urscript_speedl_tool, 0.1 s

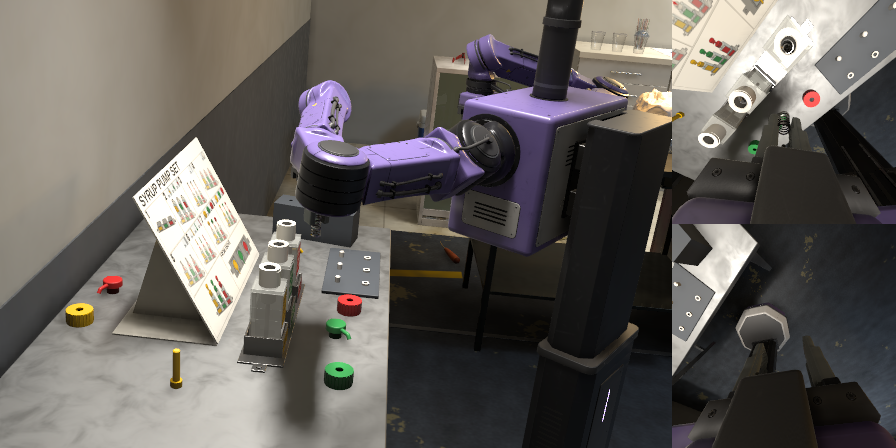R 359 442 1799, 0 100 0, 66 0 75, 52. L 3 497 1371, 0 100 2, 88 -1 48, 18. Base. Camera 705, 3 35 94, 100 -8 0

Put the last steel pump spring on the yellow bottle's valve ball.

speedl(in_tool([0.000, 0.000, 0.000, 0.00, 0.00, 0.00]), a=5) # right
rq_move(114) # right
speedl(in_tool([-0.135, -0.200, -0.092, 0.00, 0.00, 0.00]), a=5) # left
rq_move(218) # left
set_base([0.000, 0.000, 0.00])
